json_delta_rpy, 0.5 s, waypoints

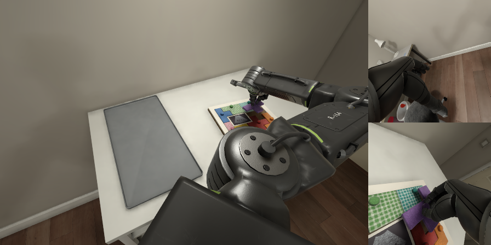R 109 -742 875, -8 -4 -100, -20 -98 6, 8, tips 12 30 104, 18 53 105, 3 49 103, -8 34 56, -18 33 50. L 281 412 1056, 0 0 -100, -100 0 0, 81, tips 13 10 103, 18 -89 104, 3 -90 105, -11 -90 102, -24 -88 86. Base. Head -61 46. Camera 88 -71 1367, 34 -61 -72, -87 -49 0

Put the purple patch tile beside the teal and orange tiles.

{"right": {"position": {"x": -23.6, "y": -8.3, "z": -14.8}, "rotation": {"roll": -0.5, "pitch": 0.8, "yaw": -7.0}, "grip": 0.00, "thumb": {"thumb_x": 0.4, "thumb_y": 6.7, "thumb_z": -2.2}, "index": {"index_x": -0.4, "index_y": -4.1, "index_z": -1.1}, "middle": {"middle_x": 0.2, "middle_y": -3.7, "middle_z": -1.8}, "ring": {"ring_x": 0.2, "ring_y": 0.0, "ring_z": 0.2}, "little": {"little_x": 0.2, "little_y": 0.0, "little_z": 0.1}}, "left": {"position": {"x": 0.6, "y": 0.2, "z": -0.4}}, "base": {"forward": 0.1, "left": 0.4, "turn_left": 0.0}}
